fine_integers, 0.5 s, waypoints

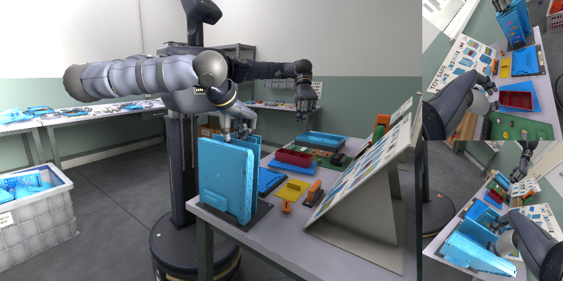R 496 -154 198, -1 4 -100, -23 97 4, 17, tips 15 30 124, 24 63 125, 6 62 125, -10 40 66, -22 39 59. L 402 277 208, -1 0 -100, -72 70 1, 19, tips 15 -29 124, 24 -64 125, 6 -64 125, -10 -40 66, -21 -39 59. Base. Camera 914 -519 381, -79 54 -30, 57 82 -1
49635,-15444,19845,3646,-31160,-698,1704,1482,3048,12414,2384,6317,12518,628,6187,12498,-976,4038,6567,-2154,3927,5927,40156,27686,20805,12234,-28867,-45,1950,1499,-2940,12431,2360,-6401,12529,587,-6380,12543,-988,-3989,6620,-2100,-3878,5941,0,0,0

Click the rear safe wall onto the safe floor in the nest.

49628,-15369,19714,3660,-31195,-674,759,1480,3539,12414,2390,5732,12528,623,5692,12512,-987,3997,6556,-2128,3840,5903,40161,27698,20794,12233,-28862,-40,1936,1512,-2952,12432,2388,-6476,12552,585,-6400,12550,-997,-3998,6541,-2152,-3879,5931,-6,0,4
